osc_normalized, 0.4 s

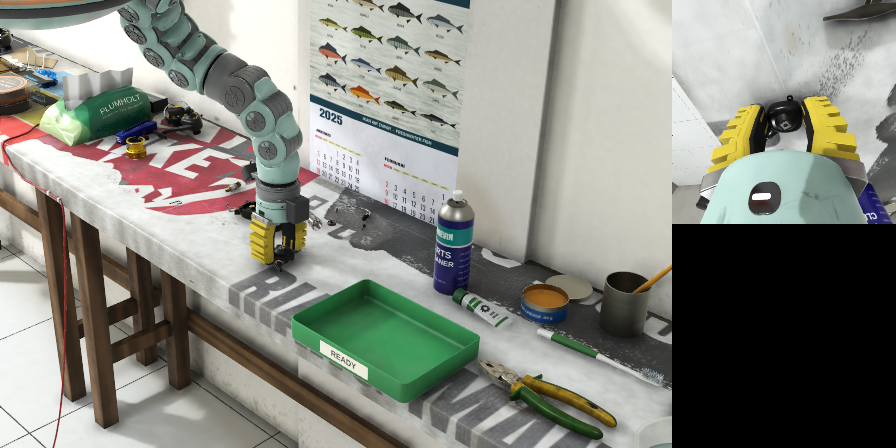R 340 -42 741, 0 1 -100, 100 0 0, 39. Camera -589 -1089 1512, 63 62 -46, 71 -71 2

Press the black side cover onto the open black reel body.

[0.006, -0.001, 0.147, -0.002, -0.002, 0.007, 0.19]
